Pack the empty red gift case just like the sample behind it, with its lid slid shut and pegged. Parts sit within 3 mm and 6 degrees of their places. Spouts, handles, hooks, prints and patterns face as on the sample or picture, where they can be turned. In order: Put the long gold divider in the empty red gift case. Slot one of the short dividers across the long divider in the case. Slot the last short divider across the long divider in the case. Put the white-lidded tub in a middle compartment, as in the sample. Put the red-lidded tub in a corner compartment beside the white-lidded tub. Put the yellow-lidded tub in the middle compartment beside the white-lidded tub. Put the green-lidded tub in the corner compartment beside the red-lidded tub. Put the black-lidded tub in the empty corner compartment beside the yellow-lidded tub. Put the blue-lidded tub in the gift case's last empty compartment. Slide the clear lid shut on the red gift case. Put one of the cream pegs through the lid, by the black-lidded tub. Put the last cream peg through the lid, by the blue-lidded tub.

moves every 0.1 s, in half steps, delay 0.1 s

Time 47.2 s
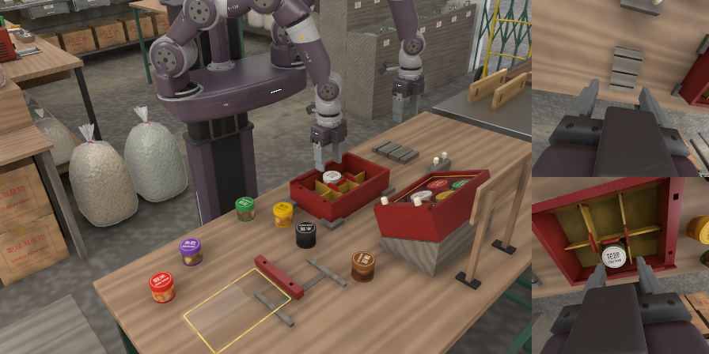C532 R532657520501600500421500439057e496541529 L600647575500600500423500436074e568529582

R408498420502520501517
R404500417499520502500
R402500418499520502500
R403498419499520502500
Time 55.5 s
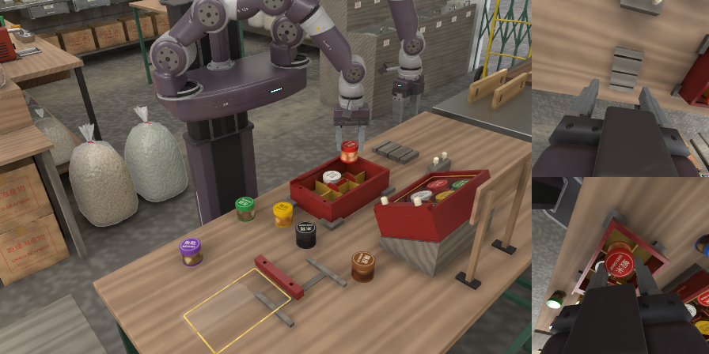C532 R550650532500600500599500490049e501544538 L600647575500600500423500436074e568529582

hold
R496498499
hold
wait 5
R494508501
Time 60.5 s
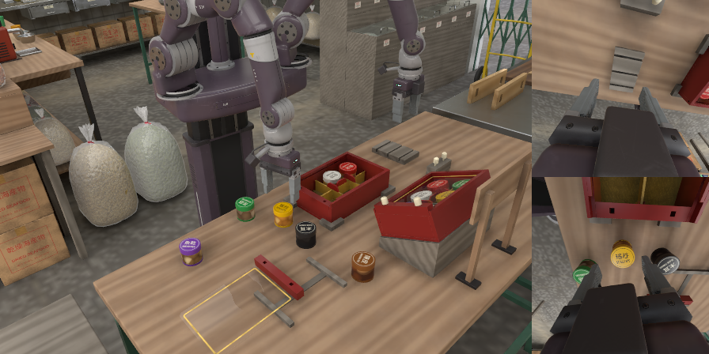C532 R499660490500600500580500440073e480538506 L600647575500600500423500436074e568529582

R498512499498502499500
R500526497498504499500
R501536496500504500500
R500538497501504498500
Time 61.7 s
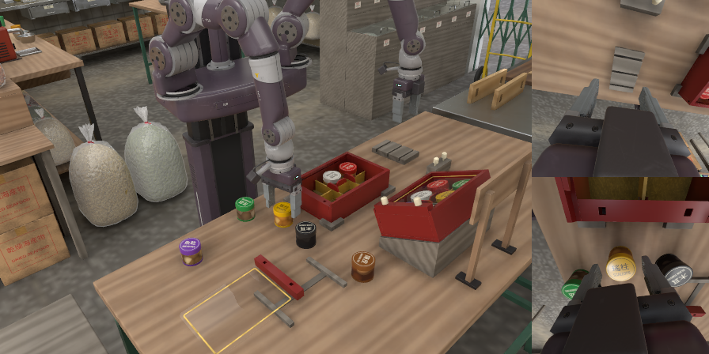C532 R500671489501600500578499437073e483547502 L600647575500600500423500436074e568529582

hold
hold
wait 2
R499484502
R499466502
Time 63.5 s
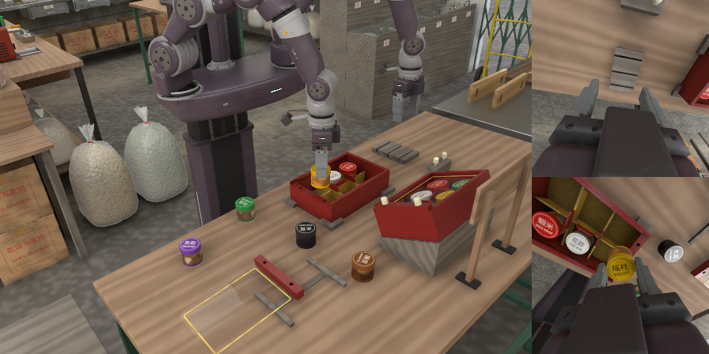C532 R528648501499600499484499401050e490536519 L600647575500600500423500436074e568529582

R575500533500580497500
R565500530501570498500
R543504519501546498500
R520506510500524497500
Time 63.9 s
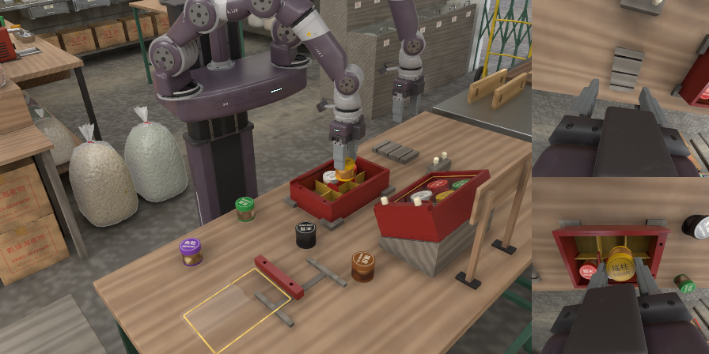C532 R545649508499600499432499427050e497543524 L600647575500600500423500436074e568529582

R505506504500510497500
R502502501500504500500
R499500502500502500500
R499498502
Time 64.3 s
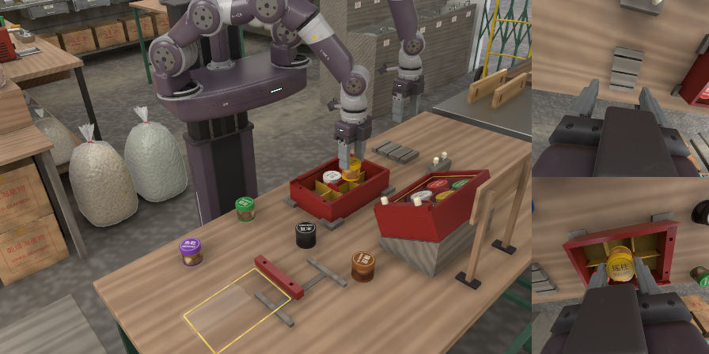C532 R548650509499600500423499436050e499546525 L600647575500600500423500436074e568529582

hold
hold
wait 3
R497508500
R496522499
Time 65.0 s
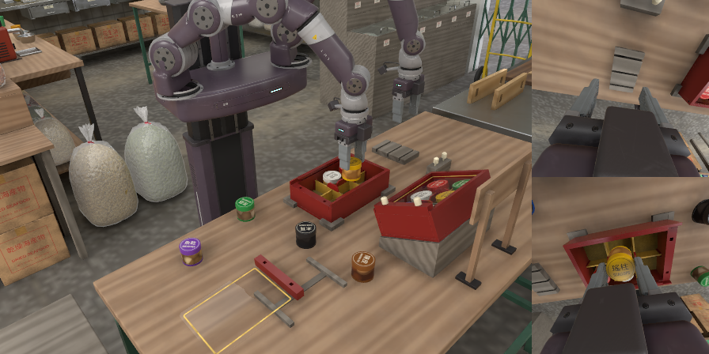C532 R548650509500600499423499436050e499546525 L600647575500600500423500436074e568529582

R496536499
R496546499
R497550500
R497546500
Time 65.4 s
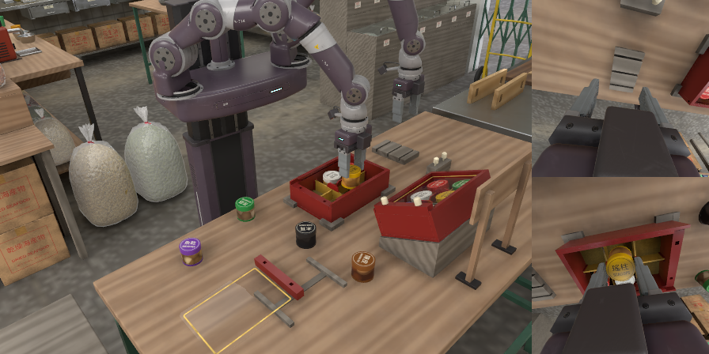C532 R548658509499600500423499436050e501551524 L600647575500600500423500436074e568529582

R496536502
R497526500
R497518500
R497512500
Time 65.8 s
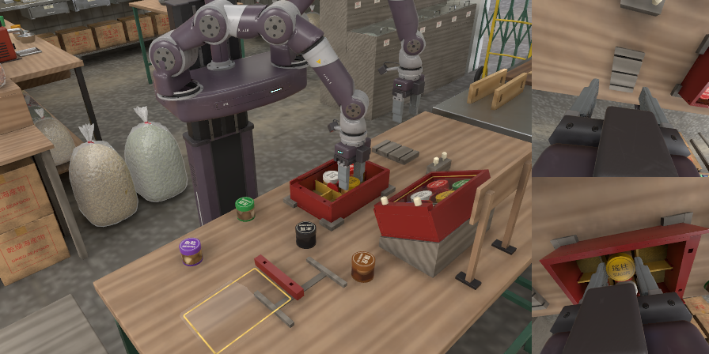C532 R548667509499600499423499436050e503558523 L600647575500600500423500436074e568529582

R497506500
hold
R497498500
hold
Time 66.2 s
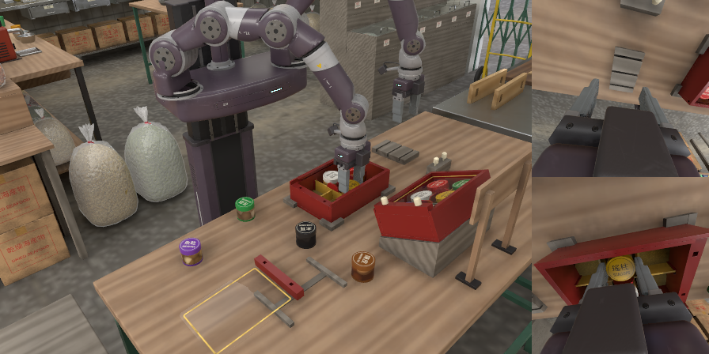C532 R548668509500600499423499436050e503560523 L600647575500600500423500436074e568529582

R497498500500500500510
R497498500500500500507
R497496500
R497482500
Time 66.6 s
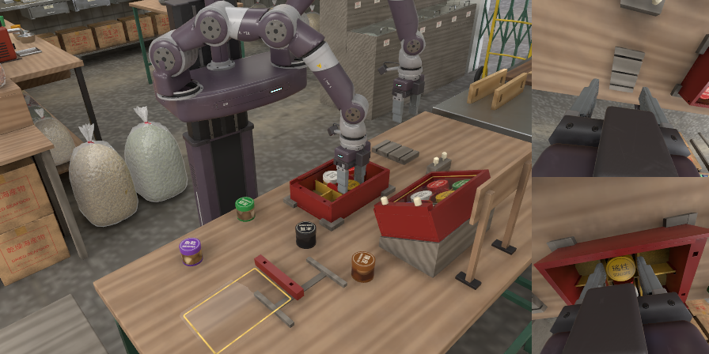C532 R548668509500600499423499436057e503560523 L600647575500600500423500436074e568529582

R497466500
R494448501500502500500
R486438499500504500500
R458454496500508500500
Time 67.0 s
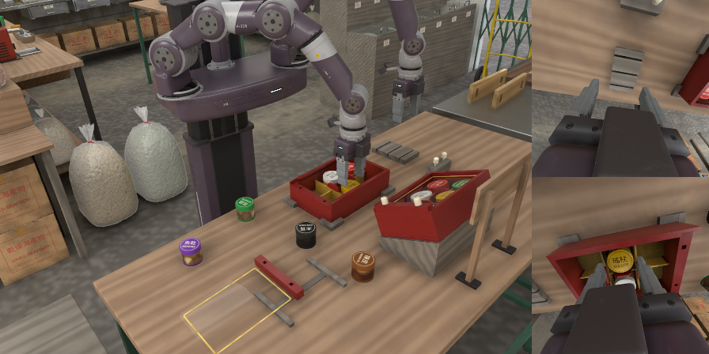C532 R547660509500600499423500437057e502554524 L600647575500600500423500436074e568529582

R428480494500516500500
R399494488500522500500
R379498486500526500517
R370498484502528501500
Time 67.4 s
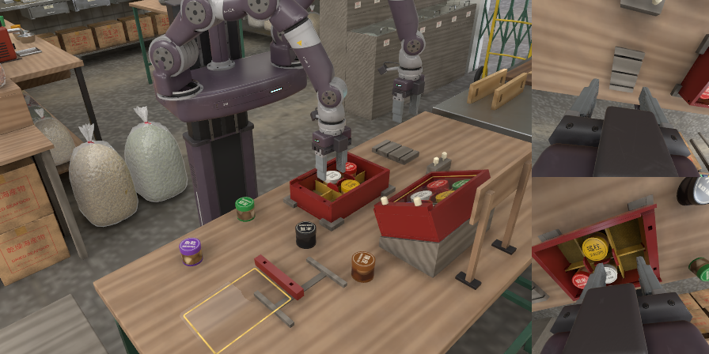C532 R531656507501600499415500447057e495543522 L600647575500600500423500436074e568529582

R369498486502530501500
R371498487499530502500
R372498485499530502500
R372498485500530503500
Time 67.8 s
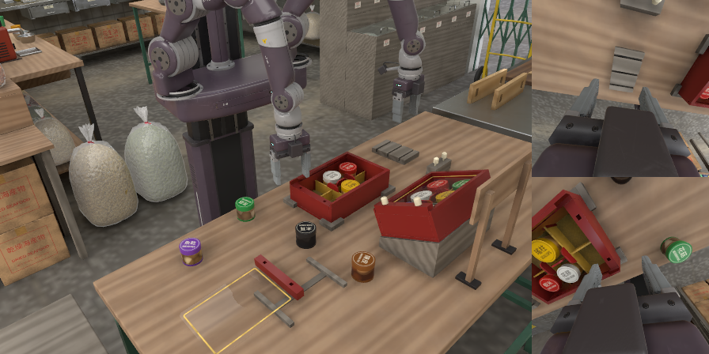C532 R503656504501600499406501467074e484534517 L600647575500600500423500436074e568529582

R372500485502528501500
R385502488502524501500e452490457 Le499500502
R407504491499520502500e455496467
R444510496500514500500e466510485 Le503496500
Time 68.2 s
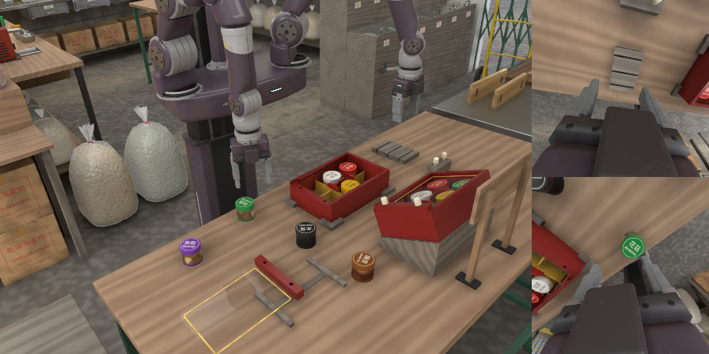C532 R478656501500600500401500486074e472530509 L600647575500600500423500436074e568529582

R474518498e481518496 Le507496498
R490514500e495514496
R494508501e498510499
Re497504500
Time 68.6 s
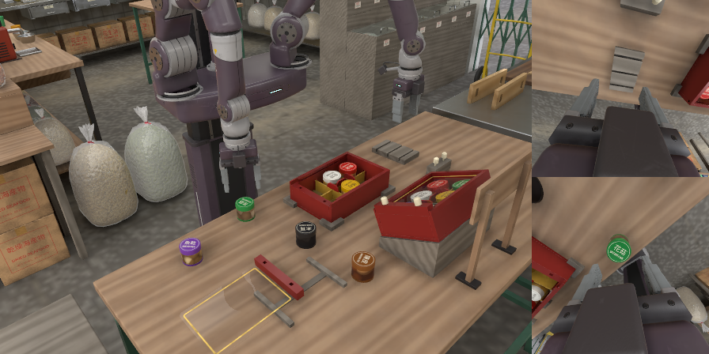C532 R473659500500600500401500490074e467533507 L600647575500600500423500436074e569529582

R497500500
hold
hold
R498514499e516512482 Le499500502
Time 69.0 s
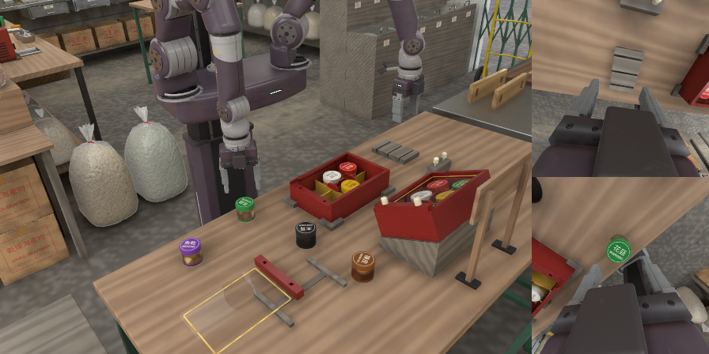C532 R473660500500600500401500490074e467533507 L600647575500600500423500436074e568529582

R500528497e527526470 Le499500502
R500536497e527534470 Le499500502
R498538499e520538480
R497530500e514532488
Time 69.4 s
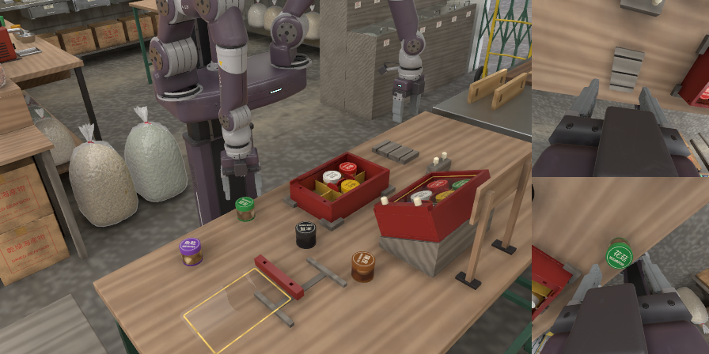C532 R473666500500600500401500490074e471538502 L600647575500600500423500436074e568529582

R497520500
R497512500
R497508500
R499504502
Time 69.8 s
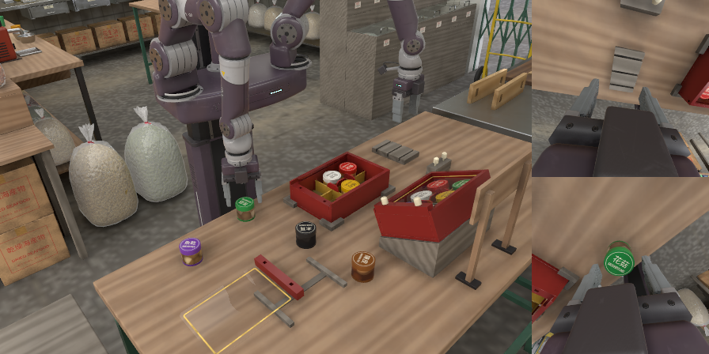C532 R473670500500600500401500490074e473543500 L600647575500600500423500436074e568529582

hold
hold
R497498500500500500473
hold
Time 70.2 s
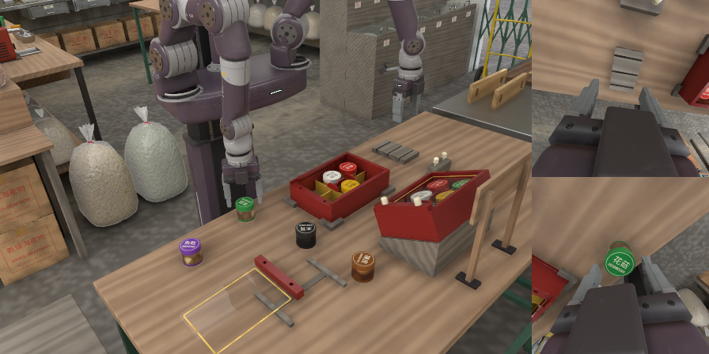C532 R473671500500600500401500490074e473544500 L600647575500600500423500436074e568529582

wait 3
R497498500500500500495
hold
hold
R497484500
R497462500
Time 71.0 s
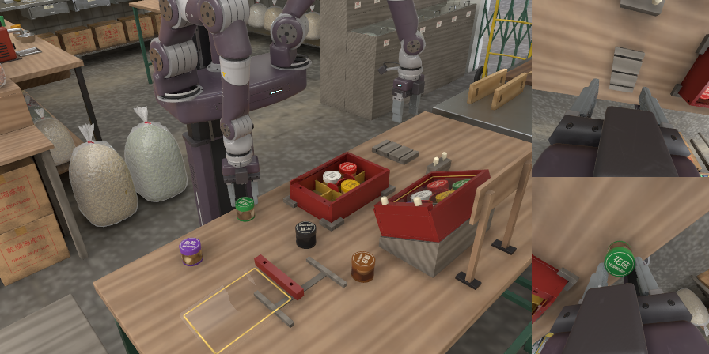C532 R473671500500600500401500490051e473544500 L600647575500600500423500436074e568529582

R497430500
R503408502500498500500
R522414507500488500500
R548434513502476501500
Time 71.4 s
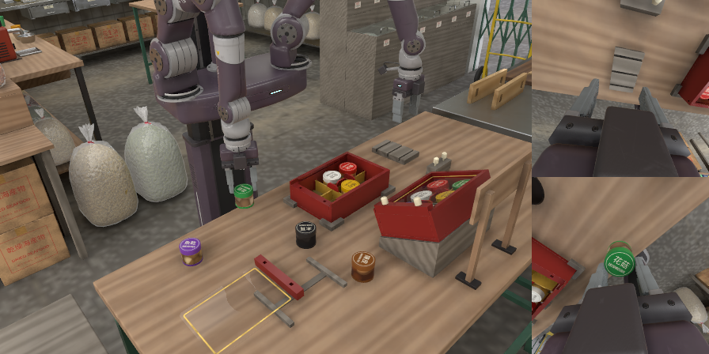C532 R474657500500600499401500489051e468531506 L600647575500600500423500436074e568529582

R580464519502462501500
R608488525500450500500
R622500530501444498500
R625502532501442498500
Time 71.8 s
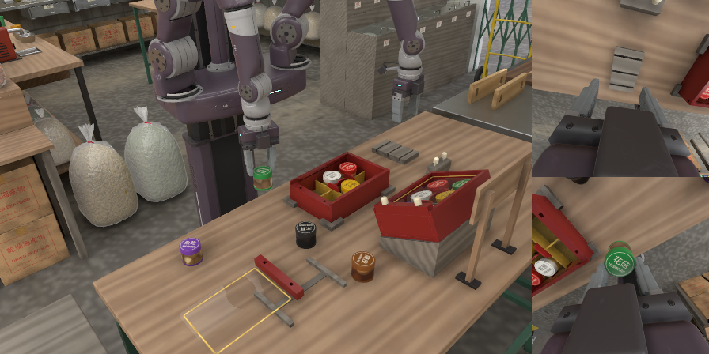C532 R490648503499600499407499464051e473525516 L600647575500600500423500436074e568530582

R624500534501442498500
R624500534501442498500
R625500532502442497500
R625500532502442497500
